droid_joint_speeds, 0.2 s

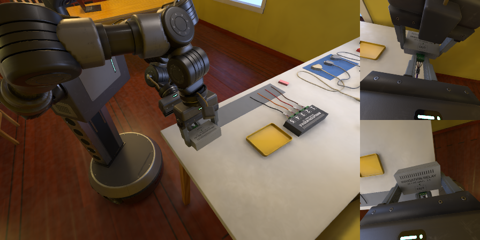R joints 128 13 -120 83 -73 26 14, 615 -173 155, 21 -7 -97, -61 -79 -8, 90. L joints 110 0 -101 105 -49 -45 -32, 580 -146 152, 75 -52 -41, -60 -80 -8, 19. Torso joints 543. Camera 680 -495 556, -26 64 -72, 94 33 -5

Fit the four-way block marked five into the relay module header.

[0.01, -0.01, 0.01, 0.01, -0.01, 0.00, 0.02, 0.27, -0.01, -0.01, 0.00, -0.08, 0.06, 0.04, -0.08, 1.00, 0.000]
